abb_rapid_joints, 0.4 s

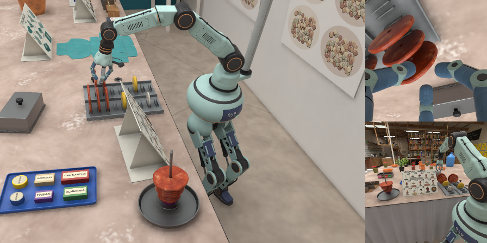R joints 111 47 64 6 61 -32, -270 -636 225, -13 -17 -98, 17 -97 15, 27, tips 0 -23 146, 18 10 145, -18 10 145. Torso joints 238. Base. Camera 1196 -1258 1060, -65 51 -56, 58 81 6
MoveAbsJ [111.2,47.0,63.9,6.1,60.7,-32.2], vmax, fine, tool0;
g_MoveTo 26.7;
Set_thumb [0.0,-22.9,145.5];
Set_index [17.7,10.4,145.4];
Set_middle [-17.8,10.5,145.3];
Set_torso [237.6];
Set_base [0.0,0.0,0.0];

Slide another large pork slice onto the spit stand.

MoveAbsJ [117.2,51.8,66.2,10.1,60.9,-16.3], vmax, fine, tool0;
g_MoveTo 33.1;
Set_thumb [0.0,-24.7,146.4];
Set_index [21.4,12.6,146.6];
Set_middle [-20.9,12.6,146.6];
